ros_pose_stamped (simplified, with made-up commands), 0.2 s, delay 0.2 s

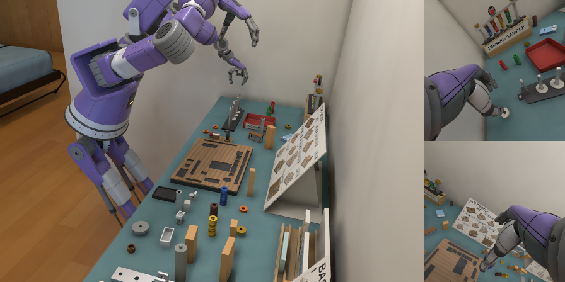R 462 -26 1304, 0 0 -100, 100 0 0, 96, tips 15 -12 123, 21 106 124, 4 106 125, -13 107 122. L 357 618 945, 0 -1 -100, -98 -21 0, 45, tips 15 -17 124, 23 -76 125, 6 -77 125, -10 -40 66. Base. Camera 688 -1196 1552, -21 86 -47, 96 27 6
right_pose: {position: {x: 0.4621, y: -0.0261, z: 1.3044}, orientation: {x: -0.707, y: -0.707, z: -0.001, w: 0.001}}
right_gripper: {position: 0.0960}
right_thumb: {thumb_x: 0.0149, thumb_y: -0.0120, thumb_z: 0.1231}
right_index: {index_x: 0.0211, index_y: 0.1056, index_z: 0.1242}
right_middle: {middle_x: 0.0039, middle_y: 0.1063, middle_z: 0.1253}
right_ring: {ring_x: -0.0125, ring_y: 0.1067, ring_z: 0.1216}
left_pose: {position: {x: 0.3575, y: 0.6178, z: 0.9445}, orientation: {x: 0.779, y: -0.627, z: 0.001, w: 0.003}}
left_gripper: {position: 0.0448}
left_thumb: {thumb_x: 0.0147, thumb_y: -0.0168, thumb_z: 0.1241}
left_index: {index_x: 0.0235, index_y: -0.0764, index_z: 0.1251}
left_middle: {middle_x: 0.0060, middle_y: -0.0768, middle_z: 0.1254}
left_ring: {ring_x: -0.0098, ring_y: -0.0405, ring_z: 0.0659}
base: {forward: 0.0000, left: 0.0000, turn_left: 0.000}

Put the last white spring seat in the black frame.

right_pose: {position: {x: 0.4619, y: -0.0259, z: 1.3040}, orientation: {x: -0.707, y: -0.707, z: 0.000, w: 0.000}}
left_pose: {position: {x: 0.3497, y: 0.6652, z: 0.8983}, orientation: {x: 0.794, y: -0.608, z: -0.002, w: 0.001}}
left_thumb: {thumb_x: 0.0147, thumb_y: -0.0166, thumb_z: 0.1242}
left_index: {index_x: 0.0234, index_y: -0.0759, index_z: 0.1251}
left_middle: {middle_x: 0.0060, middle_y: -0.0764, middle_z: 0.1254}
base: {forward: -0.0001, left: 0.0000, turn_left: 0.000}
